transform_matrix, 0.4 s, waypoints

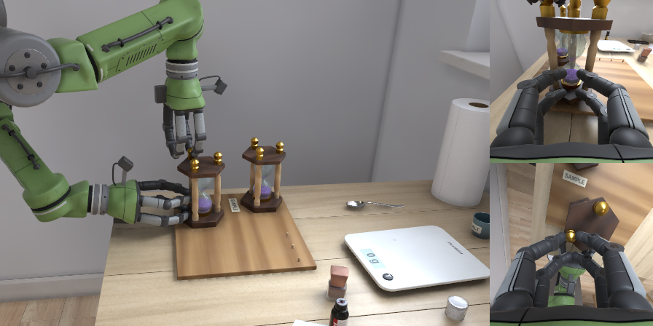R 441 111 157, 0 0 -100, 33 -94 0, 11, tips 18 -14 146, 18 13 146, -18 6 146, -18 -5 146. L 437 86 49, 98 11 -17, 11 -99 1, 13, tips 18 15 146, 18 -15 146, -18 -15 146, -18 15 146. Base. Camera 414 -733 506, 16 90 -41, 99 -16 4
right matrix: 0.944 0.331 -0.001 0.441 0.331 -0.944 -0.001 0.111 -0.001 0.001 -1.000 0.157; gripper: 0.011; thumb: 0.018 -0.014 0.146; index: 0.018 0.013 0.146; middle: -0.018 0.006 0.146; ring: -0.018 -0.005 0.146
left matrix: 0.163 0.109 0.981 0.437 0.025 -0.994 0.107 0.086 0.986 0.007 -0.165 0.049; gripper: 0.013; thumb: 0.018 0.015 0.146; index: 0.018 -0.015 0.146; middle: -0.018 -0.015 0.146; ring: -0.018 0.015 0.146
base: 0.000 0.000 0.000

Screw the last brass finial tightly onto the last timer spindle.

right matrix: 0.927 -0.375 -0.001 0.441 -0.375 -0.927 -0.002 0.123 -0.001 0.002 -1.000 0.157; gripper: 0.000; thumb: 0.018 -0.003 0.141; index: 0.018 -0.004 0.139; middle: -0.018 -0.009 0.138; ring: -0.018 0.011 0.138
left matrix: 0.182 0.112 0.977 0.435 0.027 -0.994 0.109 0.089 0.983 0.006 -0.183 0.039; gripper: 0.014; index: 0.018 -0.015 0.147; middle: -0.018 -0.017 0.148; ring: -0.018 0.016 0.147
